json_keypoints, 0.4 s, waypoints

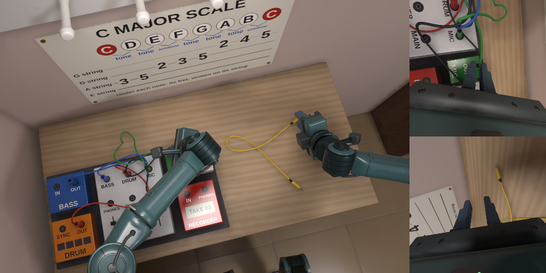R 584 -160 132, 70 1 -71, -71 -13 -70, 26. L 582 206 109, 26 39 -88, 93 -35 12, 9. Base. Camera 347 155 1039, 27 -5 -96, -23 -97 -1
{"right": {"points": [500.1, -160.4, 217.6, 600.4, -156.8, 148.0, 568.2, -162.6, 116.2]}, "left": {"points": [551.1, 159.6, 214.8, 595.8, 201.3, 110.5, 569.2, 211.4, 107.0]}, "base": [0.0, 0.0, 0.000]}

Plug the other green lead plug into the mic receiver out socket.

{"right": {"points": [500.2, -160.5, 217.5, 600.5, -156.9, 147.9, 568.2, -162.7, 116.1]}, "left": {"points": [540.1, 143.3, 198.8, 584.8, 191.2, 97.7, 568.0, 202.0, 97.4]}}
